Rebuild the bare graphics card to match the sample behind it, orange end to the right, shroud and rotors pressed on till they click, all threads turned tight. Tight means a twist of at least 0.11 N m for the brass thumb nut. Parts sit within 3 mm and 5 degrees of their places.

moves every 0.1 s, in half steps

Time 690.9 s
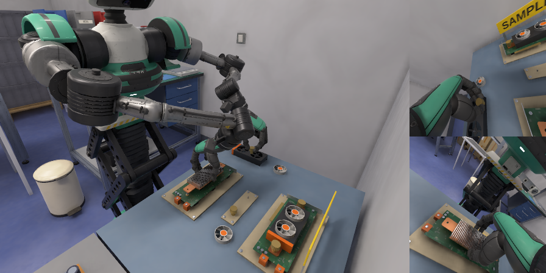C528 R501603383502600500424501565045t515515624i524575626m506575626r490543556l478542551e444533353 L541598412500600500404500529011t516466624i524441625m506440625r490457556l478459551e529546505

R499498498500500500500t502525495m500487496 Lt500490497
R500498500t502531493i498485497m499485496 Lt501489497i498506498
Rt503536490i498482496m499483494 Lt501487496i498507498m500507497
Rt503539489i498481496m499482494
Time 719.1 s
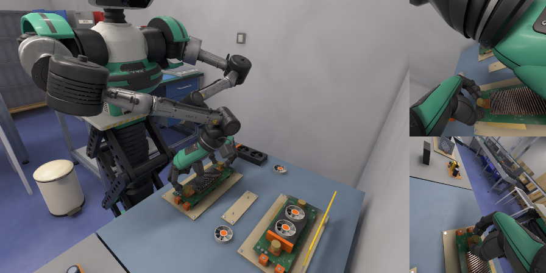C528 R488603367501600500401501488026t515527624i524567625m506567625r490540566l478540559e440526348 L512604399501600500404501528026t514473624i524432625m506432625r490459566l479461559e532543478

Rt500501500m500499500 L498500501i500501500m500501500
R500500500500502500500t500505500i500496500m500495500 L498500501501504502500t501496500i500505500m500505500
R500502500500506500500 L497500500500508500500
R498502501500510500500t500504500i500496500m500495500 L500500500500510500500i500505500m500505500
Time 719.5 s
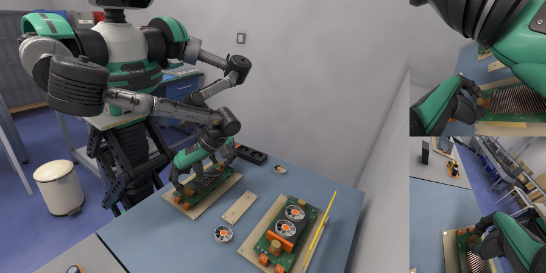C528 R488603367501600500400500490019t515530624i524564625m506564625r490540566l478540559e440527348 L512604399501600500405501531019t515471624i524436625m506436625r490459566l479461559e532543479

R500500503499510498500t500501500i500499500m500499500 L500500500500510500500t500497500i500504500m500504500
R500498500499510498500t501514496i499493498m499493497r500500499l501500499 L501500502500508500500t500497500m500499500
R500498500500510500500t503529488i498486495m499486494r500500497l501500497 L498500501500510500500t500499500i500501500m500501500
R499500498500538500500t505536482i497481492m499482491 L498500501500538500500t501492498i499505498m500505498r500500499l500500499
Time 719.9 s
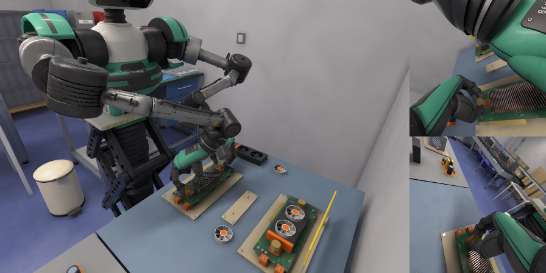C528 R488603368501600500400501498011t515535624i524561625m506560624r490540565l479540558e440527348 L512604399501600500407501537015t515468624i524438626m506437625r490459566l479461559e533543481

R499498498500576500500t505532484i497483494m499485493r500500497l501500497e477512483 L501500502500576500500t502483494i498510497m500511496r500500497l501500497
R499498498500602500500t504530486r500500497 L500500503500602500500t502480492i498511496m499511495e511454589
R499500498500610500500t504527488i498485495m500487494r500500497l500500498 L500498503500610500500t501479492i498512496r500500497l501499497
R496498498502606499500t503523490i498487495m501491496r500500497l500500498 L500498503501608502500t501478491i498512495m499511495r500500497l501499497
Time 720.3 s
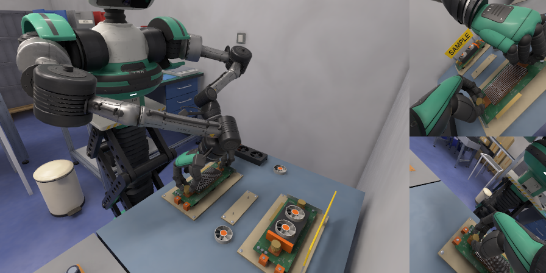C528 R488603367501600499418501557009t515536623i523561625m504558624r490540561l479540555e434530343 L512605399501600501447500585010t517465623i524440625m505440625r490459562l479461556e535535495

R496498498502600499500t502519492i498489496m502494497r500500497l500500498e432506459 L500500503500600503500t500480491m500510495e502450541
R496500498500592500500t501514495i498492497m501496498l500501498 L501498502498592501500t500481493i497511496r500500497l500500498
R496498498500580500500t501512496i499493498m501497499r500501498l500501498 L501498502498580501500t500482493i497510497m501510496l500500498e506454498
R494498500500572500500t501511497m501497499 L501498502498570501500r500499497
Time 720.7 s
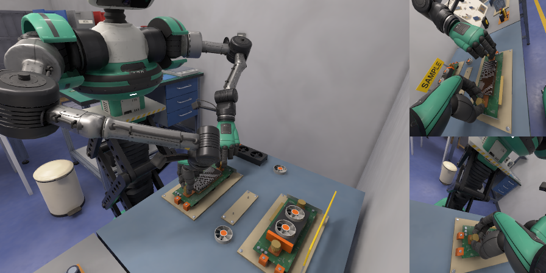C528 R488603367501600500469501595011t515535623i524562625m506559624r491540558l479540552e420531336 L513605400501600501509499600010t516465623i524440625m505440625r490459559l479460553e535526499

R496500501500568500500t501511497l500501499e436492476 L501498502498566501500t500483493l500499498
R496500501500570500500r499501499l500501499 L503498500498570501500t500485494i498510496m500509496
R496500501500572500500t502511497i498494498 L503498500501572502500t499486495i498509496m500508496r499499499e503506468
R496500501502576499500t503510497m500497499r499501499 L502498499501576502500t499487496i498509497r499499499l500499499
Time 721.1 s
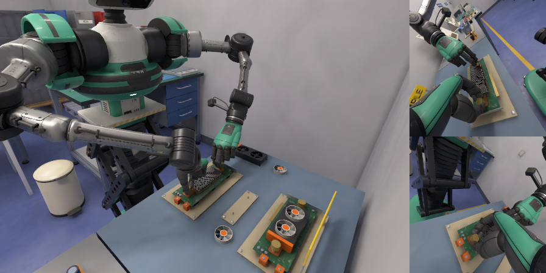C528 R488603367501600499518500598011t514534624i524561625m506560625r490541557l478542551e408530332 L513605400501600501555499584011t516465623i524440625m506439625r490458557l479459551e536524495

R496500501500586500500t503509497r500502499 L502498499500586500500t499487495
R496500501500596500500i498495498e433470487 L502498499498596501500t499484494i498510497m500510496r500499499e499524429
R496500501500592500500i498494498e452454491 L502496499500592503500
R495500504500578500500t503512496i498493497m500496498 L500496497501578502500t500483494i498510496
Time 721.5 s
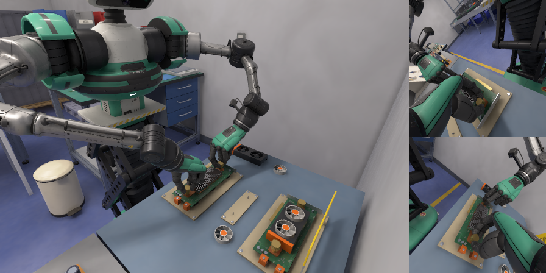C528 R487603366500600499572500569011t515535624i524562625m506560625r490543556l478542551e396524329 L514605399500600500593500536011t516465623i524440625m506439625r490457556l478458551e536528483

R495500504500568500500t503514495i498491497m500495498e477478499 L499498498500570500500
R497500505500568500500t503516495i498490497m500494498e467514499 L499496498500568500500t500484494
R497500505502570499500t503518493i498489496m500493497 L499496498502570499500i498509497m500509496
R497500505500572500500t503519493 L499498498502572499500e483498432
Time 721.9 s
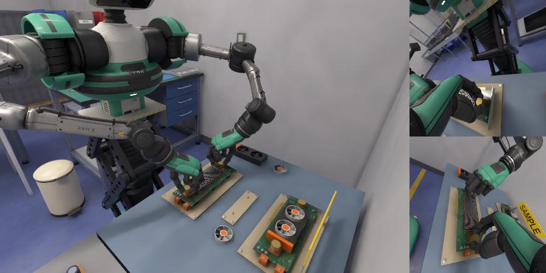C528 R487603367500600500596500527011t515535624i524561625m506559625r490543556l478542551e391525329 L514605399500600500599500487010t516466623i524440625m506440625r490457556l478458551e534530470

R497500505500578500500t503518493 L499498498502580499500
R500500506499592498500t503517494i498490497 L499498498502592499500t499485494i498508497m500508496
R500500506499602498500 L497498497500602497500e471492427
R501498504500608500500 L497498497499608498500
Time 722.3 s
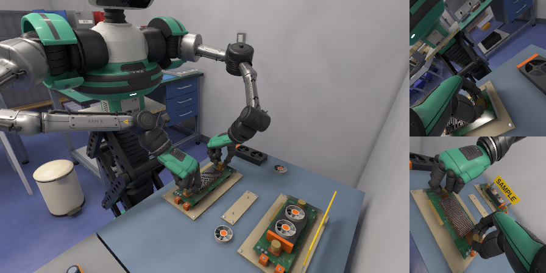C528 R487603367501600500594499466011t515535624i524562625m506560624r490543556l478542551e393533330 L514605399500600500573500431011t516466623i524440625m506440625r490457556l478458551e530530456

R502498506500610500500 L497496497500610500500t499483494i498509497m500509496e474480446
R504498505498612501500t503516495m500494498 L496496498502610499500t499481493i498510497m500510496
R501498504498592501500t503515495 L496496498502592499500
R501498504498550501500t504515495i498491497m500495498 L497496500502552499500t499482493i498510496
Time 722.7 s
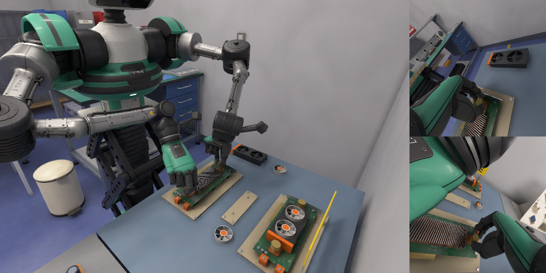C528 R487603368501600501547500412011t514535624i524561625m506559625r490543556l478542551e409543335 L513605398500600501508501400011t516465623i524440625m506439625r490457556l478458551e526526447

Rt504514495 Lt499483494
R501498502500502500500t504513496i499492497m500496498 Lt499485495i498509497m499509496
Rt503512496 Li498508497
R501498502499498498500t502507498i499496499m500498499e503492497 L497496500499498498500t499492497i499504498m500505498
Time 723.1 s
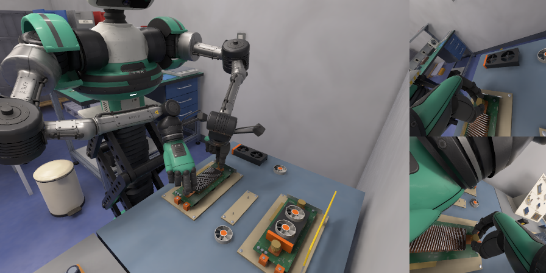C528 R487603368501600500540500408011t515535624i524561625m505559625r490543556l478542551e411544336 L514605398500600501500501400011t515466623i524440625m505440625r490457556l478458551e525526447

R501496502499494498500t500501500i499500500m500499500 L497496500499494498500t500499500i500501500m501500500e500492500
R501496502500472500500t500499500i499501500m500501500 L497496500499472498500t500501500i500499500m501499500e503498503
R500498500500434500500t500499500i500501500m500502500 L500496500500434500500t500501500i500499500m500498500
R500498500500402500500t500498500i500502500m500502500 L501498502500402500500t500502500i500499500m500498500
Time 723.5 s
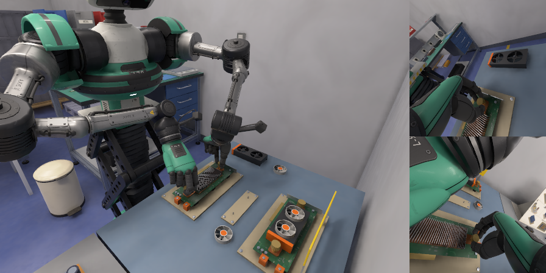C528 R487603368501600500559499419015t514532624i523563625m505561625r490543556l478542551e407541334 L513604398501600501522501402015t515467624i524438625m506438625r490457556l478458551e526527448

R497500500500388500500t500498500i500503500m500502500e408452477 L503500503500390500500t500502500i500498500m500498500e524516545
R497498500500388500500t500494500i500505500m501506500r500499502l500499501 L503500503500388500500t500504500i499496500m500496500
R497498500502390499500i500503500m501506500r500498506l501498505 L503500503500390500500t500503500m500497500
R499500498502396499500m501504500r500499505l500499504e468444491 L503500503498398501500r500502504l500501503e529504576
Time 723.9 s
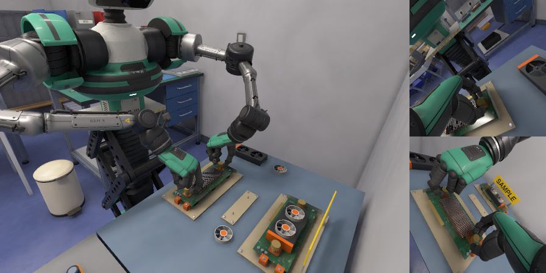C528 R487603368500600499599500484025t514527624i523567625m506567625r490542558l478540553e391532330 L514604399501600501584500446022t515471624i524434625m506434625r490457556l478458551e531530459

R500498497502412499500m500501500r500499503l500499503 L501500502498414501500t500502501i500499500m500499500r500501504
R502496496502428499500r500500502l500500502 L501498502498426501500i500499500r500502507l501502506
R500498497503434500500r500500502 L500500503500432500500l500501503
R500498497502434499500r500500502l500500502 L500500503499434498500r500500503e513494563
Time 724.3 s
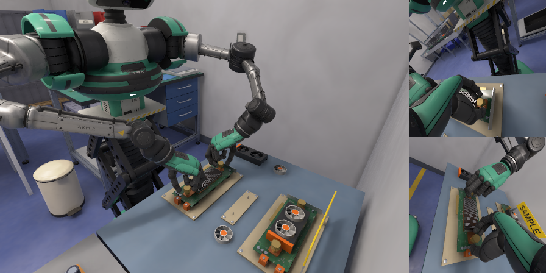C528 R487603367500600499592500539027t514526624i523567625m506568625r490541562l478540556e392523329 L514604399500600501600500500025t515473625i524433625m506433625r490460563l479461556e535530473

R500498497502432499500r500500502e521498500 L500500503499434498500r500500502l500500502
R502500499500432500500r500500502l500500502 L500498503498434501500r500500502
R503500500500420500500r500500502 L500498503498422501500r500500502
R501500502501404502500l501500501e559532509 L500500503500404500500l500500502e502476575
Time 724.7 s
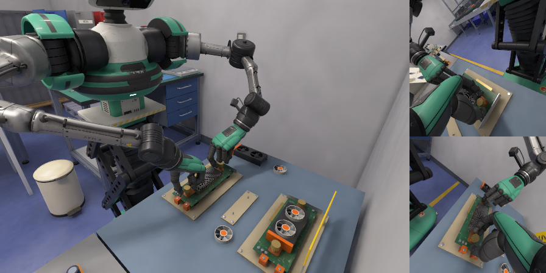C528 R487603367501600499563500578027t514526624i523567625m506568625r490541565l478540559e398525329 L513604399500600501588499548025t515473625i524433626m506433625r490460565l478461558e536528486

R501498502503402500500r500499501 L498500501499404498500r500500501e500460561
R501498502502416499500l501499501 L498498501499420498500l501500501
R500500500500430500500 L497500503500432500500
R502500499500436500500 L497500503500436500500
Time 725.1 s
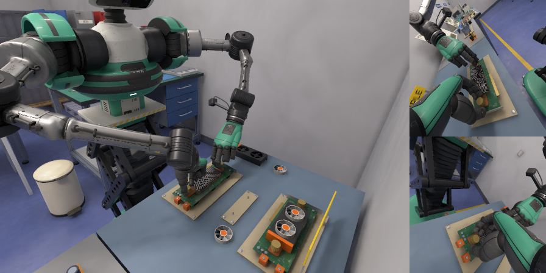C528 R487603367501600500507500600027t514526624i523567625m506568625r490540566l479539560e410529332 L513604400501600501546499589025t515473625i524433626m506433625r490460566l479461559e536521495

R502500499498436501500e561500518 L496500501500436500500e496508525
R501500502498434501500 L497498500500434500500e494544532
R501498502498434501500 L500500500500432500500e493558528
R501498502500424500500 L500498500499422498500
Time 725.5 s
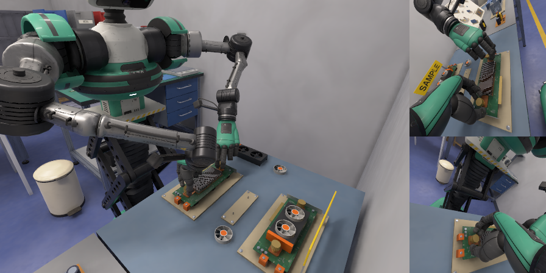C528 R488603367501600500461500592027t514526624i523567625m506568625r490540566l479539560e422529336 L513604400500600501502499600025t515473625i524433625m506433625r490460566l479461559e535526500

R500502500499410498500 L500500500500410497500
R501500502499398498500e567492540 L500498497500398497500
R501500502497392500500 L500500497500390497500
R501498502498390501500e554480537 L500500497500386497500
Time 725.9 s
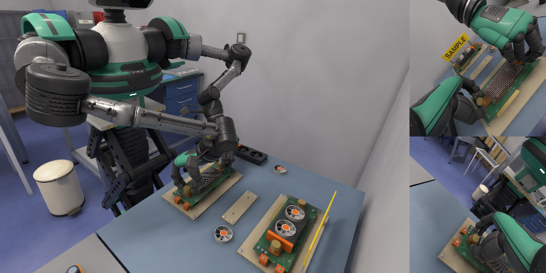C528 R488603367502600500412501547027t514526624i523567625m506568625r490540566l479539560e435529344 L513604399500600500438500578025t515473625i524433625m506433625r490460566l479461559e535536494

R501500502498388501500 L499500498502386499500
R500500500497412500500 L497500497502410499500e486538414
R500500500497454500500 L497500500503452497500
L498500501503486497500
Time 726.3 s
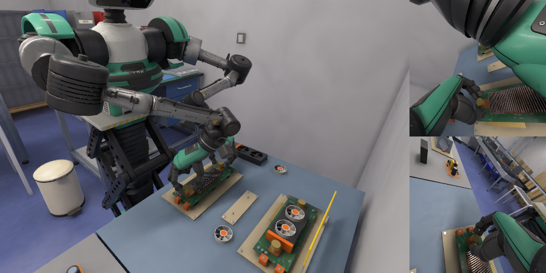C528 R488603367501600500401501489027t514526624i523567625m506568625r490540566l479539560e440526348 L512604399500600499404501529025t515473625i524433626m506433625r490460566l479461559e532543479

hold
L498500501
R500500500500502500500t501505500i500495500m500496500 L500500500500502500500t500494500i500505500m500505500
R500502500500506500500 L500502500500506500500
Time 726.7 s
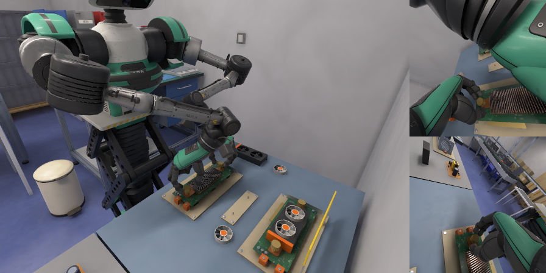C528 R488603368501600500401501489025t515527624i523566625m506567625r490540566l479539560e440526348 L512604399501600500404501529023t515472625i524434626m506434625r490460566l479461559e532543478

R500502500500508500500i500495500m500496500 L498502501500510500500t500494500i500506500m500505500
R498500501500510500500t500504500i500496500m500496500 L498500501500510500500t500495498i500503499m500503499
R498500501500510500500t500503499i500498499m500499499 L500500500500510500500t501486495i499507497m500506497r500500497l500500498
R500500500500510500500t502517494i499491497m500493497r500500498l500501498 L500500500500510500500t502479492i498511496m499510495
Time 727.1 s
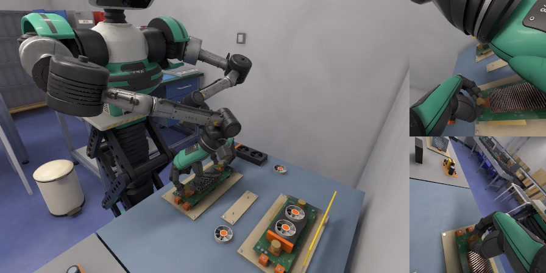C528 R488603367501600500400501496015t515532624i524562625m506562625r490540566l479539560e440526348 L512605399501600500406501535013t515466624i524438625m506438625r490460565l479461559e533543480

R500500500500530500500t502522492i498489496m500491496r500500497l501500497 L500498500500530500500t502478491i498512496m499511495r500500497l500500497
R500498500500568500500t502519493r500500497l501500497e482508486 L501498502500568500500t503473488i498514495m499513494r500500497
R499498498500598500500t503523491i498488496m499490496r500500497l501500497 L501498502500598500500t503474489m500512495r500500497l501499498e513454587
R499498498500610500500t503522491m499491496r500500497 L501498502500610500500r500500497l501499498
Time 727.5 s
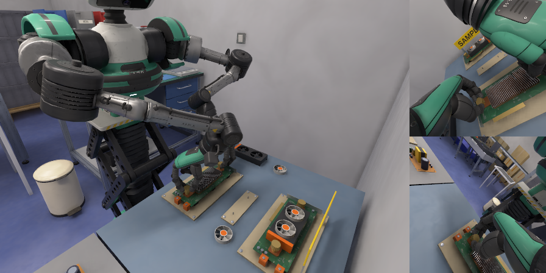C528 R488604367501600499407501537011t515535623i524561625m506561624r490540563l479539556e437528345 L512605399501600501429500570010t516465624i524439625m505440624r490460561l479460556e534538490

R499498498502608499500t503524489i498487495m500490495r500500497l500500498 L501498502498608501500t502476490i498512496m500510496r500500497l500499498
R497498500502600499500t503525489r500500497l500500498e435504459 L500500503500602503500t502479492i498511497m500509496l500500498e501452547
R497498500502592499500t504528488i497484494m500487495l500500498 L500498503500594503500t501481493i498510497r500499497l500500498e505444517
R497498500500580500500t504526489i497485495m499488495r500501497l500501498 L500498500498582501500t501484494i498509497m500508497l500499498
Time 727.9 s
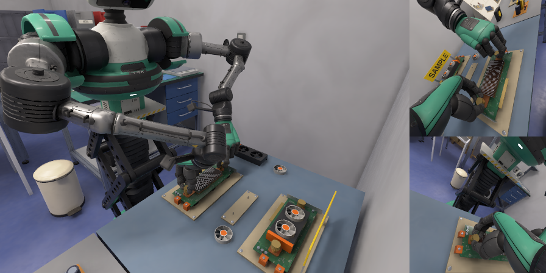C528 R488604367501600500454500589010t515535623i525560625m506560624r491540559l479539553e425530338 L513605400501600502493498600010t515464624i524439625m506439625r490460558l479460553e535528500

R497498500500572500500t504524490i497486495m499489495 L500498500498572501500t501486495i498508497m500507497
R497498500499568498500t503519493i497489496m500491496l500501499 L501498502498566501500t501488496i498507498m500506498r499499499l500499499
R496498501499568498500t503515495i497492497m501495498r499501499l500501499 L501498502500568500500
R496498501500570500500t503513495e437488480 L500498500500572500500r500499499e503504470
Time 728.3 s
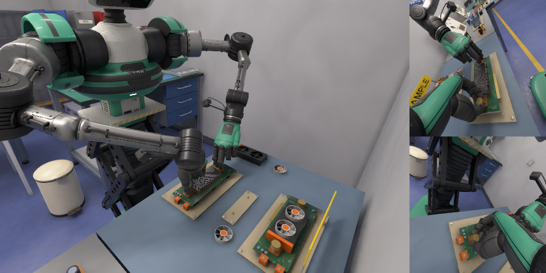C528 R488603367501600499503501600010t514535623i525560625m506559624r490541557l479541552e412530333 L513605400501600501541499591011t516465624i524438625m506439625r490458557l478458551e536523497

R496498501500572500500t503512497i497493498m500496499r499501499l500501499 L500500500498576501500t500488496r500498499
R496500501500582500500t503511497i498493498r500502499 L500498500498584501500
R496500501499592498500e434472489 L500498500500592500500e501524435
R496500501499588498500e454458493 L499498498500590500500
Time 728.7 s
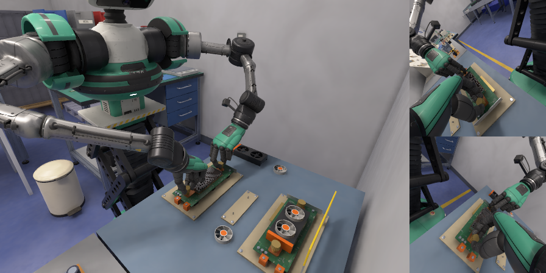C528 R487603367500600499557500582011t515534624i524560625m505560625r490543556l478542551e399526330 L514605399501600500584499554011t515465624i523439625m506439625r490457556l478458551e536528487

R497500503500576500500t503509497i498494498m501497499 L499498498501578502500t500489497i499506498m500505498
R497500503500566500500 L499498498500568500500
R495500504500562500500t503508498m501498499e480488499 L500498500500564500500
R495500504500564500500e473522500 L499498498500566500500t500489496m500504498
